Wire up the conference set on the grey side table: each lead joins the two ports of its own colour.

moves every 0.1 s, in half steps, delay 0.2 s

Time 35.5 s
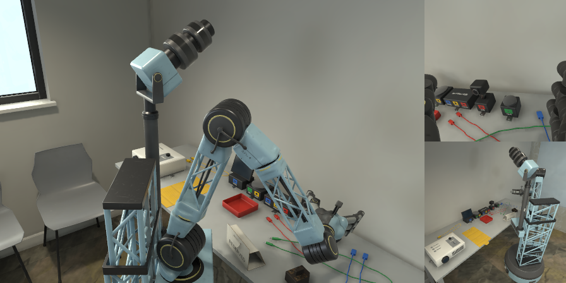C522 R618666511545507589584531455152t500408676i530590678m500590678r470590678e515573475

hold
Ri500503499r500503499
Ri500513494r500513494
Ri500520490r500520490
Ri500528482r500528482
Ri500522485r500522485
Ri500515489r500515489
Ri500508494r500508494
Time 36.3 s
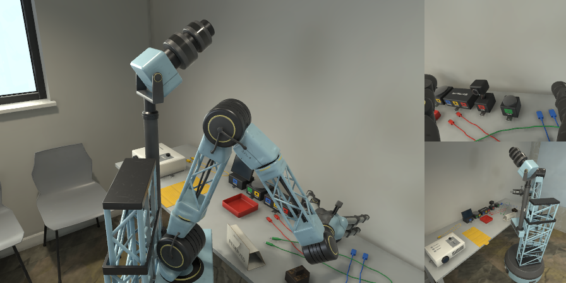C522 R618666511545507589584531455152t500407676i530613666m500590678r470613666e515573475

hold
hold
R495508508t500504500m500497500
R486522520499500498500t500507500m500493500
R481528530487498489500t500510500m500490500
R481528530469498479500t500511500m500489500
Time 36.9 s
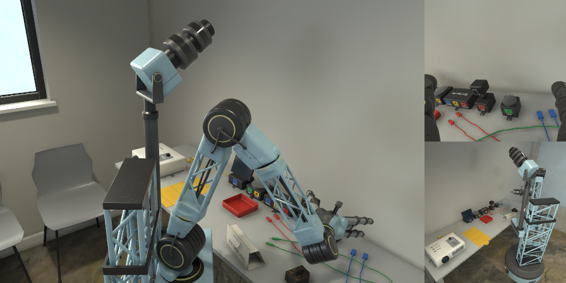C522 R617667512545507589584530455152t500408676i530624658m500590678r470624658e516573475

R481522527454496469500t500510499m500489499
R480520526446492467500t500508499m500489499
R484520524441490468500t500507499m500490499
R486516523440488470500t500506500m500490500
R487514522440484470500t500507500m500489500
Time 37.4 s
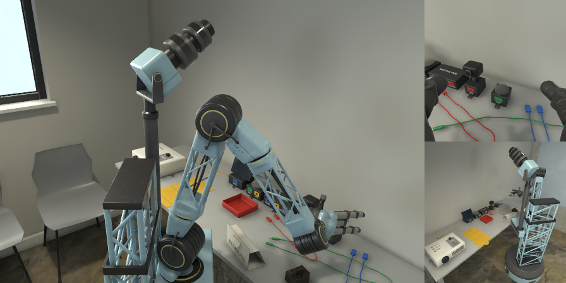C522 R613674519545523586589500454126t500423676i530624658m500572678r470624658e508570480

R487514522440482470500t500507500m500488500
R487514522443480471500t500508500m500488500
R486514520444476473500t500509500m500488500
R488514519445474474500t500509500m500488498
R491514520445470474500t500509500m500488492
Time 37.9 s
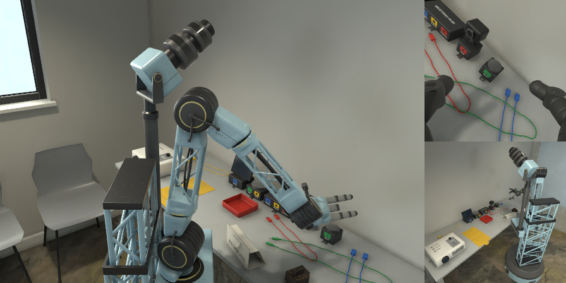C522 R609679524544551574587456478101t500432676i530624658m500556678r470624658e492567488

R489514521445468474500t500509500m500488488
R489514521448466475500t500509500m500489485
R488514519451462476500t500510500m500490489
R488514519452460478500t500509497m500490494
R490516518453456479500t500511492m500490498
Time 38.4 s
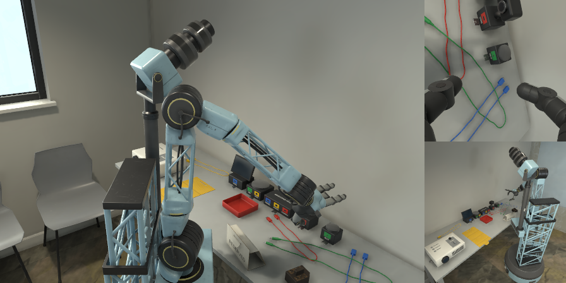C522 R606683529541572556573437527070t500444676i530624658m500537666r470624658e482567492

R488516519455454480500t500511487m500494499
R490516518458452481500t500511484m500495500
R488516519460452480500t500510488m500497500
R488516519463450480500t500509493
R488516519464446482500t500507498
